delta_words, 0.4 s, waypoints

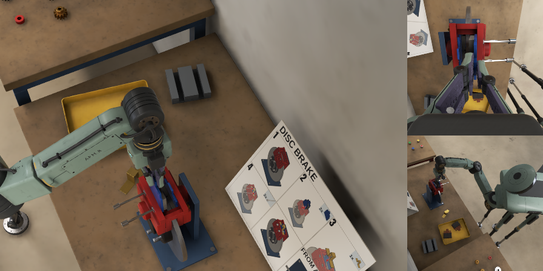R -87 1362 689, 4 99 -10, -90 -1 -44, 5. Base. Camera 1722, 2 86 51, 100 -2 0

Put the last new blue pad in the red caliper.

R left 2 down 8 away 2 tipaway 0 close 4
